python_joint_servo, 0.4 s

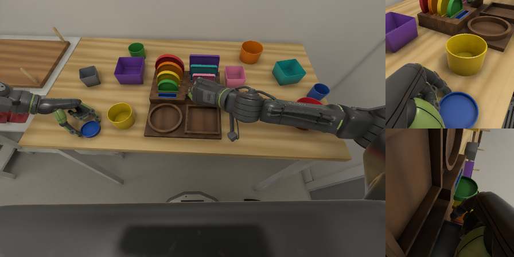R joints 59 43 -84 122 8 -45 -5, 495 -43 57, 84 -5 -54, 6 100 0, 51, tips 15 2 125, 15 92 126, 6 44 74, -10 40 66, -21 39 59. L joints 79 80 -104 88 144 -59 -50, 376 352 17, -37 -41 -84, -73 68 -1, 36, tips 15 -12 124, 15 -81 125, 6 -44 71, -10 -40 62, -21 -40 57. Torso joints 407. Base. Head -1 61. Camera 88 1 509, 49 -1 -87, -1 -100 0
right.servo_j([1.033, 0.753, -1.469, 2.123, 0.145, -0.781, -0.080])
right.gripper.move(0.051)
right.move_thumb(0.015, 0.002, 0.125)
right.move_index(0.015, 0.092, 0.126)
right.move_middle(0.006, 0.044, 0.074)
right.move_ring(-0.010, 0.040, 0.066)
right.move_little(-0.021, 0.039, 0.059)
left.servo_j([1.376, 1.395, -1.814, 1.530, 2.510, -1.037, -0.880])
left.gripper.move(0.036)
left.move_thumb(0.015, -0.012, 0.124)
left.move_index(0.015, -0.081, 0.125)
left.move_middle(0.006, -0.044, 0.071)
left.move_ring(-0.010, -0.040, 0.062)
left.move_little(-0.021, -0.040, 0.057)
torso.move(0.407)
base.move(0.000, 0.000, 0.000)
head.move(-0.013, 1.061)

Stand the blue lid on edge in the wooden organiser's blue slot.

right.servo_j([1.115, 0.946, -1.450, 2.294, 0.399, -0.792, -0.085])
right.gripper.move(0.070)
right.move_thumb(0.015, -0.011, 0.124)
right.move_index(0.015, 0.106, 0.124)
right.move_ring(-0.010, 0.041, 0.066)
right.move_little(-0.021, 0.038, 0.058)
left.servo_j([1.523, 1.456, -1.709, 1.781, 2.240, -1.026, -0.682])
left.gripper.move(0.021)
left.move_thumb(0.016, -0.025, 0.123)
left.move_index(0.016, -0.069, 0.124)
left.move_middle(0.006, -0.044, 0.066)
left.move_ring(-0.010, -0.041, 0.058)
left.move_little(-0.021, -0.040, 0.053)
head.move(-0.011, 1.060)
